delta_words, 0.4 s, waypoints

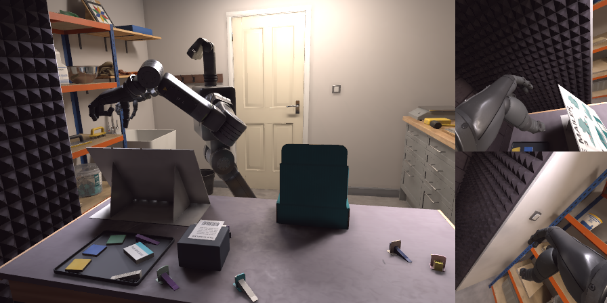R -583 211 1769, -37 91 -21, -79 -42 -45, 57, tips 15 10 124, 24 83 126, 7 83 125, -10 40 67, -21 39 59. L -385 137 1021, -31 91 27, 95 31 4, 81, tips 15 1 125, 24 -95 125, 7 -94 125, -10 -40 66, -21 -39 59. Base. Camera 1414, -1 24 97, 100 4 0

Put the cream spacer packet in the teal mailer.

R right 0 open 1t500500500i500500500m500500500r500500500l500500499 L right 62 down 102 near 74 tipnear 2 ccw 8 tipright 15 close 1t500499500i500500500m500500500r500500500l500500500 B500500500
